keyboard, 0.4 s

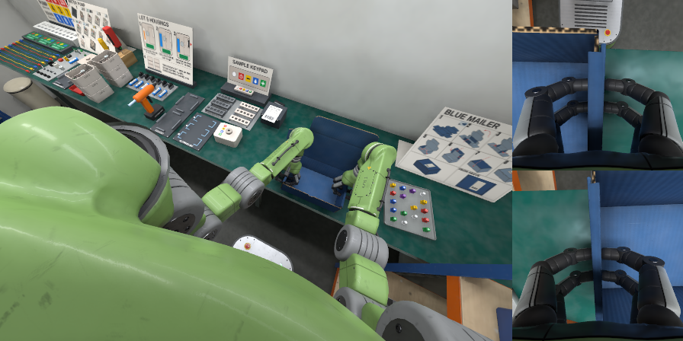R 380 718 268, -8 98 -16, -89 0 45, 4, tips 19 -10 130, 18 10 130, -18 10 130, -18 -10 130. L 136 754 343, -14 95 -29, -90 1 44, 11, tips 18 14 127, 18 -13 126, -18 -12 127, -18 13 127. Base. Camera 760, 0 88 47, 100 0 0

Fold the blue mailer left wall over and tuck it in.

R> r18 z6 thumb 0 -9 3 index 0 11 4 middle 0 12 5 ring 0 -12 5 L> x11
